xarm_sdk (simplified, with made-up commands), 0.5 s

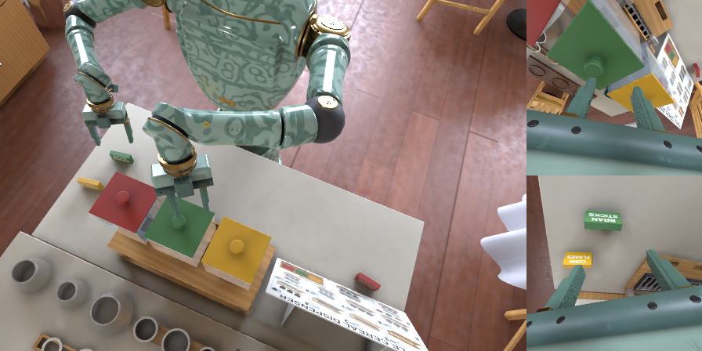R 406 -267 145, 30 18 -94, -50 87 1, 87. L 585 122 412, 31 25 -92, -59 80 2, 50. Base. Camera 793 318 1153, -42 -10 -90, -38 92 7
right.set_servo_cartesian([406.0, -267.1, 144.9, 179.4, 20.3, -150.2])
right.set_gripper_position(675)
left.set_servo_cartesian([584.7, 122.0, 411.6, 178.9, 23.3, -144.0])
left.set_gripper_position(389)
base.move(0.0, 0.0, 0.0)

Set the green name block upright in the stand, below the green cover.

right.set_servo_cartesian([411.0, -278.9, 69.1, 180.5, 19.8, -167.6])
left.set_servo_cartesian([519.9, 226.5, 359.6, 179.1, 16.7, -178.3])
base.move(0.0, -0.1, 0.0)
